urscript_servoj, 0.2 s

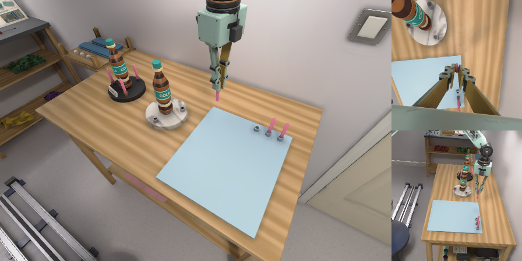R joints 3 45 90 -1 45 101, 885 -50 153, 0 -1 -100, 97 -23 0, 10. Torso joints 151. Camera 365 -294 567, 53 36 -76, 53 -85 -3
servoj([0.0526, 0.7800, 1.5678, -0.0191, 0.7914, 1.7626])
rq_move(240)
set_torso([0.151])

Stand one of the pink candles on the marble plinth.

servoj([-0.0054, 0.7789, 1.5619, -0.0023, 0.7981, 1.8000])
rq_move(254)
